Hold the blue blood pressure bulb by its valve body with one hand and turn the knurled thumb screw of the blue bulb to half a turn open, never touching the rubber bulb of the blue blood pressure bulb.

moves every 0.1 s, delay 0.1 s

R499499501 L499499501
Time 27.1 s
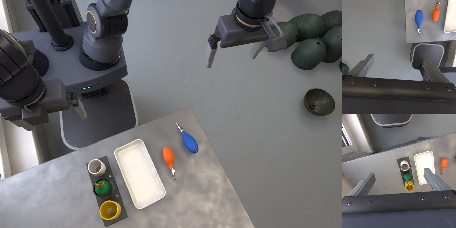C566 R443627301500600500597500526110e378572346 L546616340500600500403500474110e493572396

R500500501501501499500 L497502500
R503502502503501497500 L495506499499499499500
R506505504506503494500 L493512498498498499500
R510507506509504491500 L491518497497497499500
R513509507512505490500 L490523495496497499500
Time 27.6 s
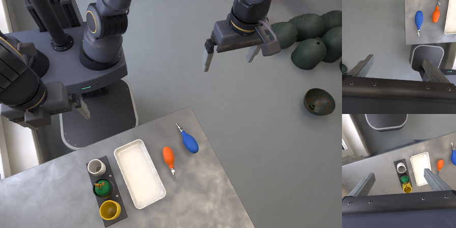C566 R445629302506600507597492522110e378572345 L544620339501600498404500472110e492572398

R513510507513505489500 L489524495496497498500
R514510506513505489500 L489525495496496498500
R514509507512505488500 L488525495496496498486
R514510507512506489500 L489525495496497498500
R514510507513506489500 L489524495496497499473
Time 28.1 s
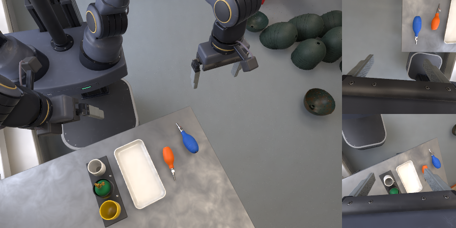C566 R454635306530591530594467507110e376575337 L538636336505599491406501465110e488570403

R514510507513505489500 L489524495496496499500
R514509507512505488500 L489525495496496498461
R514510507512505488500 L489525496496497498500
R514510507513505489500 L489524496496497499476
R514510507513506489500 L489524495497496499500
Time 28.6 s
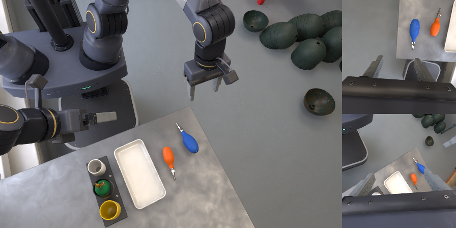C566 R462640309549575544586450490110e374578332 L533649333508599485408501460062e487569405

R514509507512506489500 L489525495497496498486
R514510507512505489500 L488525495496497498500
R514510507513505489500 L489524495496497499487
R514510507513506488500 L489524494497497499500
R514509507512506488500 L488525494497498499500
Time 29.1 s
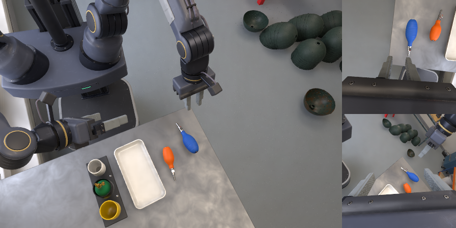C566 R470646312567551554572439468110e372584323 L528663330511597479411500453029e488570404

R515511508512505489500 L487525495497498499500
R516512508512505489500 L488524495498498499500
R518516510512505489500 L488524494
R519519511511505490500 L488523494
R517519511508504493500 L489518496
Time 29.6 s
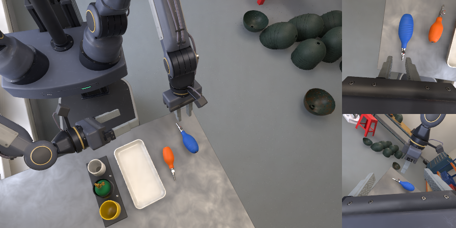C566 R481655317581521554553436445110e373599310 L521678326513596477413500451029e491572396

R513516509 L492512497
R507510507 L495507499
R503504504
hold
hold
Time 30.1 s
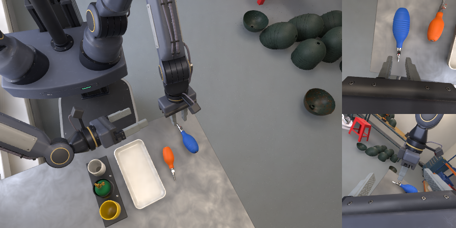C566 R486660320583517554551436442110e376604307 L519682325513596476413500451029e492572393

hold
hold
R498499500
R498498500 L499498501
R498498501
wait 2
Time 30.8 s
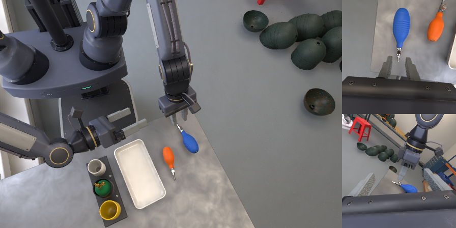C566 R485660320583517554551436442110e376604307 L519682325513596476413500451029e492572393

L499500501
L499505500499499499500
L499510499
L500515499
L500517499
L500516499
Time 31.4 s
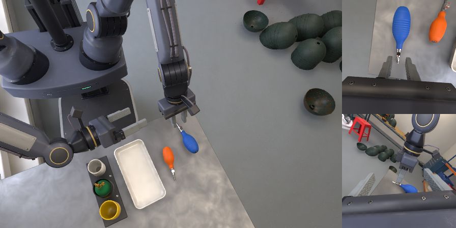C566 R485660320583517554551436442110e376604307 L519688324514596476413500450029e494574389

L500512499
L500509499
L500506500
L499504500
L499502500
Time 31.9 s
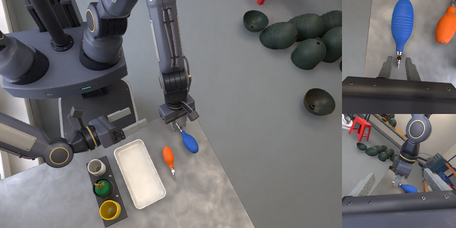C566 R485660320583517554551436442110e376604307 L520693324514596476413500450029e496576384

L499501500
hold
hold
L499499501500500500471
hold
hold
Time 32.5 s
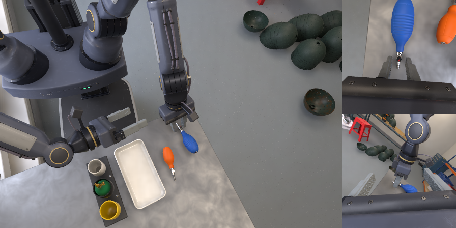C566 R485660320583517554551436442110e376604307 L520694324514596476413500450029e496576384

hold
hold
hold
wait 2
R502500503500500500485 L499497501
R507501506500500500470 L499495501
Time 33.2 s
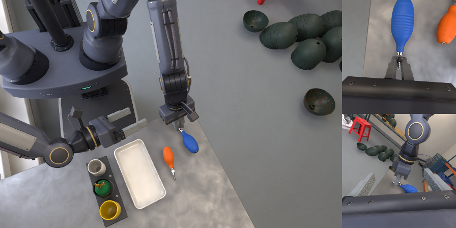C566 R486660320583517554551436442110e376604307 L520694324514596476413500450010e496576384

R513502510 L499492500
R517503513500500500460 L499488501
R520504515500500500466 L498481503499499501500
R522503515500500500465 L497475506498498502500
R521503516 L495471513497494504500
